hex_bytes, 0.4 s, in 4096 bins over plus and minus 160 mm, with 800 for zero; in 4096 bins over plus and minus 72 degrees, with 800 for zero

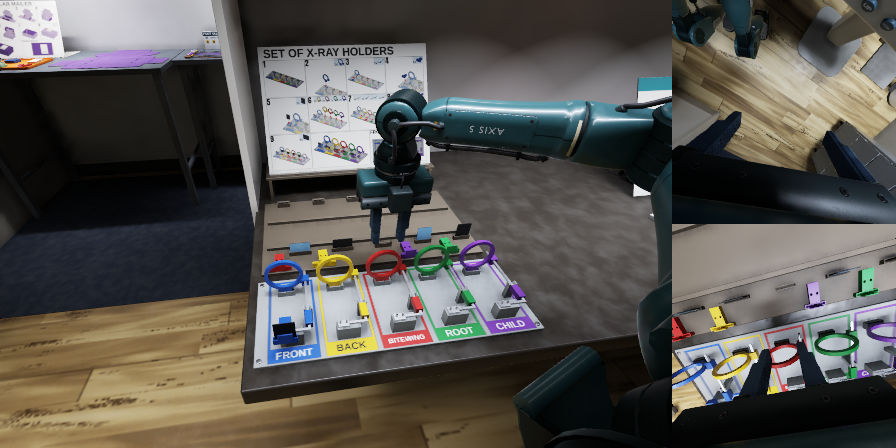R 91 358 444, 0 100 0, 99 0 14, 35. L -455 221 -47, 0 100 0, -87 0 -49, 110. Base. Head -29 37. Camera 463, 0 60 80, 100 0 0

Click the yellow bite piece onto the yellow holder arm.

9A84C5984800800800AED800800800800800800000800800800800800
